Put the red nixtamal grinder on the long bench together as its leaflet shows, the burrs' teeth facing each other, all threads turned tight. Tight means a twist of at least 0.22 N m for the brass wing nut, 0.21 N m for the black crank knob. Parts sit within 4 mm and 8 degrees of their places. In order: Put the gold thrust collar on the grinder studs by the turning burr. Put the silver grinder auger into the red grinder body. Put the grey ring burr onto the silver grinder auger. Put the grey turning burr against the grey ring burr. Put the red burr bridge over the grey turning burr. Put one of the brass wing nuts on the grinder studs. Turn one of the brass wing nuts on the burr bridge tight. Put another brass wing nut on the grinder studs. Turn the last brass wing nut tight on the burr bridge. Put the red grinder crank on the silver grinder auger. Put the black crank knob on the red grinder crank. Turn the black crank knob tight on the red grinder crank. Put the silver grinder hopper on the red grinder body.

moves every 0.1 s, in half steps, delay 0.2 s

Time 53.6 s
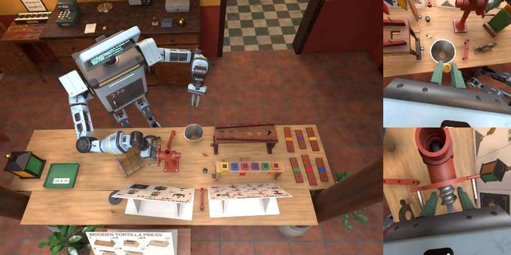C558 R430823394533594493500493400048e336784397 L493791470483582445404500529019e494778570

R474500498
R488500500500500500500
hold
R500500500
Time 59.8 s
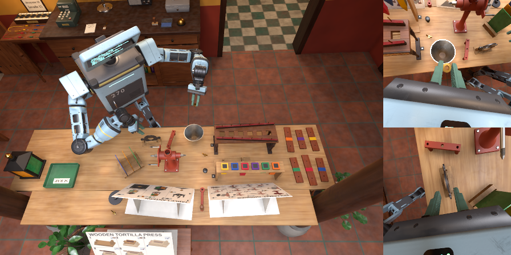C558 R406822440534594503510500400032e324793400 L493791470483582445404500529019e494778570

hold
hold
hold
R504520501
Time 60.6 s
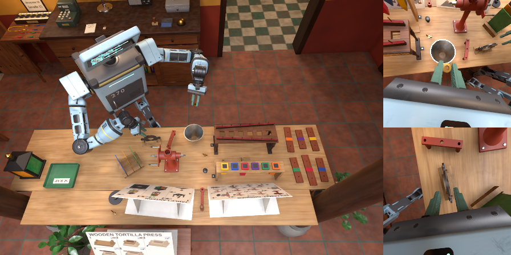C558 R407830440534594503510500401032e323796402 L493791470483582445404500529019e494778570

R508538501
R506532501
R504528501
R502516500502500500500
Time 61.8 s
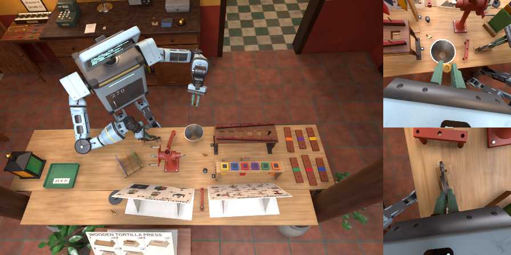C558 R410843440533594504510501401006e323802405 L493791470483582445404500529019e494778570

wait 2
R500478500
R500454500
R502426500498500498500
R500410498498498500500
R500404488497486506500
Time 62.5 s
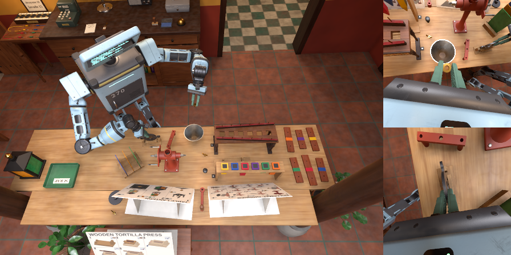C558 R410837440533594504510501401006e324800404 L493791470483582445404500529019e494778570

R500412474496474512500
R502440462493460517500
R501466452493452519500
R502478448495448519500
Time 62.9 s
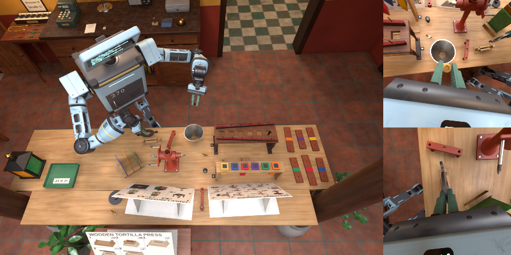C558 R410818437528596506524499403006e330791399 L493791470483582445404500529019e494778570

R500480443500446516500
R502480444502446514500
R503478442504446513500e513446484
R505476440507446509500e512444486
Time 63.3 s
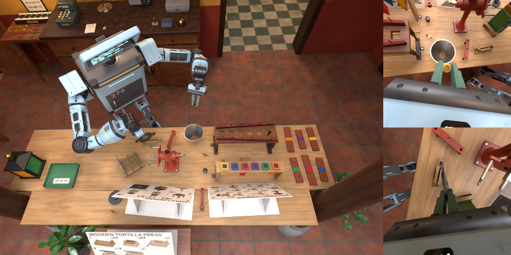C558 R410813425511599512559503419006e334781395 L493791470483582445404500529019e494778570

R506476436509446505500e510448489
R506476436512444500500e509452491
R506476434513446496500
R508474432516448490500
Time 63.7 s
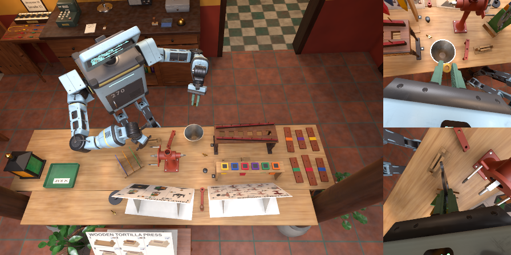C558 R411808412499598520586511450006e336770393 L493791470483582445404500529019e494778570

R510476435516448486500e510468498
R511490441515454482500e508474499
R511508451511464481500e508494501
R508534471506478489500
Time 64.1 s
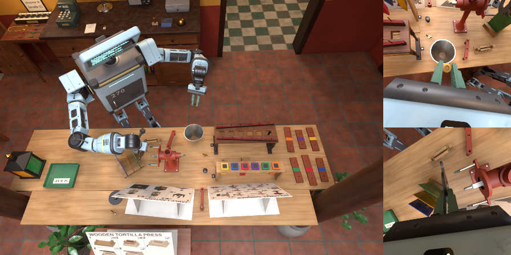C558 R413804398497595530599507487006e338763392 L493791470483582445404500529019e494778570

R506550489503492496500
R510540500500498498500
R514524500
R512508500
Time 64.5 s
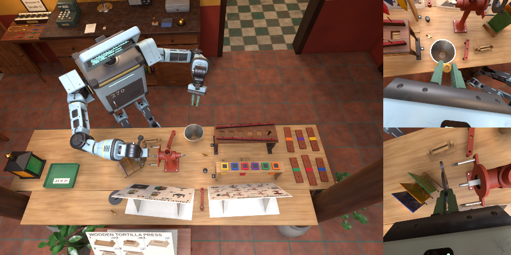C558 R415811392500594534600500500006e340765392 L493791470483582445404500529019e494778570

R506504501
hold
hold
hold
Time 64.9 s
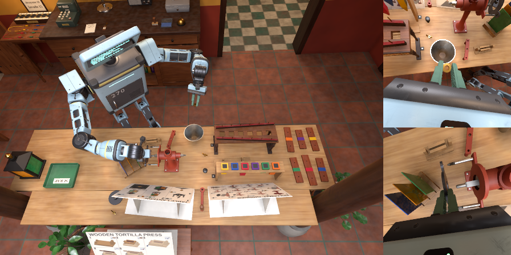C558 R417814392500594534600500500006e342766393 L493791470483582445404500529019e494778570

R502500500502500500500
R506502501
R510502501
R510500500
R512498500
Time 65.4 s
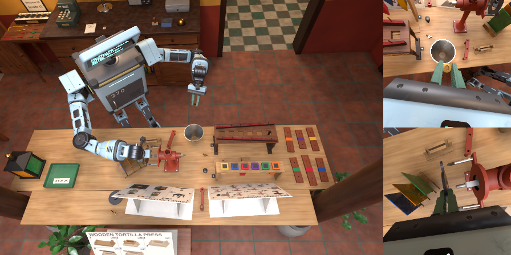C558 R417814392500594534600500500006e343767394 L493791470483582445404500529019e494778570

R512498500
R512500500
R510498500
R510498500
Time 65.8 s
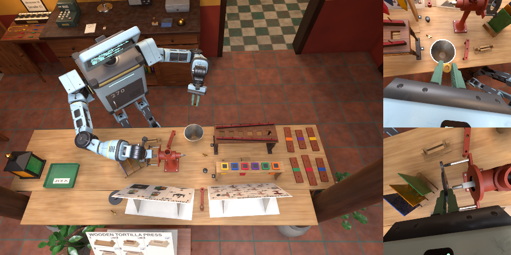C558 R420814392500594534600500500006e345766395 L493791470483582445404500529019e494778570

R512500502500500500500
R512500502
R512500500
R512500500
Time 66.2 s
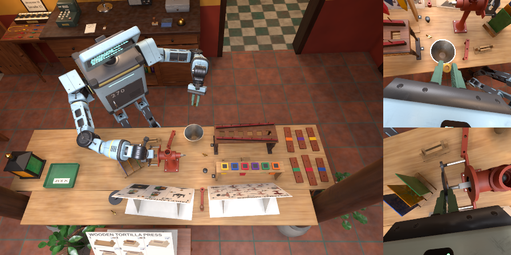C558 R422814392500594534600500500006e348766395 L493791470483582445404500529019e494778570

R512500500
R512500502
R512500502
R512500500
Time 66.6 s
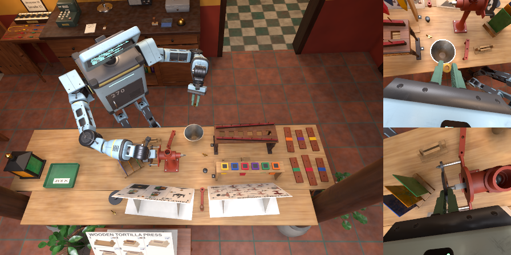C558 R424814392500594534600500500006e351765397 L493791470483582445404500529019e494778570

R512500500
R512500500
R510500501
R510500501
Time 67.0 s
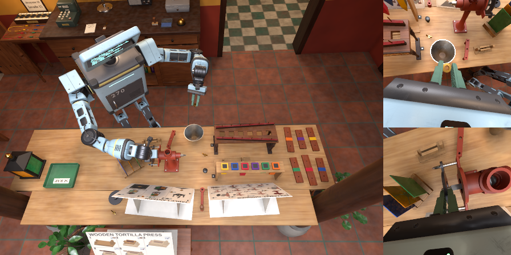C558 R427814392500594534600500500006e354765398 L493791470483582445404500529019e494778570

R512500502
R510500500
hold
R502500500
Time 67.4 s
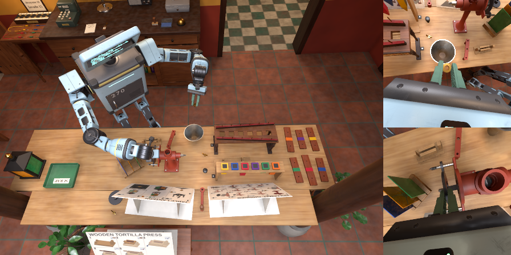C558 R429814392500594534600500500006e357764399 L493791470483582445404500529019e494778570

hold
hold
R500502502500500500510
R500502502500500500508
hold
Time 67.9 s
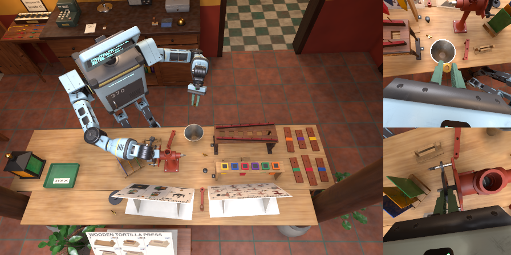C558 R430814392500594534600500500006e357764400 L493791470483582445404500529019e494778570

R500500498
R501490494
R500472490
R494466487501504494500
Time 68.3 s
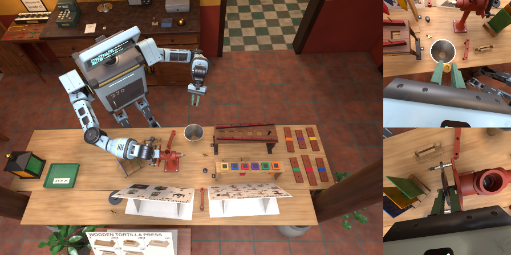C558 R430814392500594534600500500014e357764400 L493791470483582445404500529019e494778570

R479472489501508482500
R467494491501512470500
R463514492500514460500
R473536494500514460500
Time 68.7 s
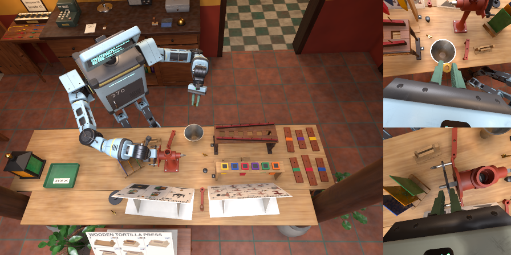C558 R427808390510594534600491497014e352763397 L493791470483582445404500529019e494778570

R491550491501512466500
R508552489502508476500
R514538490502506486500
R517522494501504492500
